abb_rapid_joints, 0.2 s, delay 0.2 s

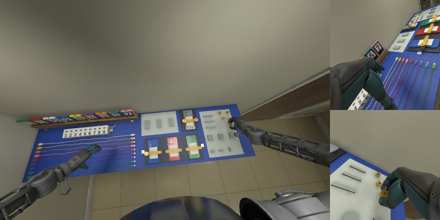R joints -32 90 -28 108 -14 -28 116, 332 -511 80, 0 -1 -100, 97 -26 1, 20, tips 15 28 124, 24 63 125, 6 64 125, -10 42 56. L joints 40 106 -100 124 -7 2 66, 253 413 155, 0 0 -100, -82 57 0, 96, tips 15 12 123, 21 -106 124, 4 -106 125, -13 -107 122. Torso joints 584. Base. Head -9 69. Camera 216 -9 864, 36 -6 -93, -15 -99 0
T_ROB_R: MoveAbsJ [-32.3,90.3,-28.1,107.7,-14.3,-27.6,116.1], vmax, fine, tool0;
T_ROB_R: g_MoveTo 20.3;
T_ROB_R: Set_thumb [15.0,28.1,124.0];
T_ROB_R: Set_index [23.8,63.1,125.2];
T_ROB_R: Set_middle [5.7,63.8,125.4];
T_ROB_R: Set_ring [-10.1,42.2,56.0];
T_ROB_L: MoveAbsJ [40.3,106.3,-99.8,124.5,-7.4,1.9,65.8], vmax, fine, tool0;
T_ROB_L: g_MoveTo 96.0;
T_ROB_L: Set_thumb [15.0,12.0,123.1];
T_ROB_L: Set_index [21.1,-105.7,124.2];
T_ROB_L: Set_middle [4.0,-106.2,125.3];
T_ROB_L: Set_ring [-12.5,-106.9,121.5];
Set_torso [583.8];
Set_base [0.0,0.0,0.0];
Set_head [-8.6,68.7];

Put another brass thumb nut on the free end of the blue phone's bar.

T_ROB_R: MoveAbsJ [-32.2,88.7,-28.8,115.6,-18.0,-26.3,103.8], vmax, fine, tool0;
T_ROB_R: g_MoveTo 4.9;
T_ROB_R: Set_thumb [14.9,38.4,121.3];
T_ROB_R: Set_index [22.8,57.0,123.3];
T_ROB_R: Set_middle [5.7,57.8,122.5];
T_ROB_R: Set_ring [-10.2,43.2,56.0];
T_ROB_L: MoveAbsJ [40.2,106.4,-99.8,124.5,-7.4,1.8,65.8], vmax, fine, tool0;
Set_head [-8.8,68.7];
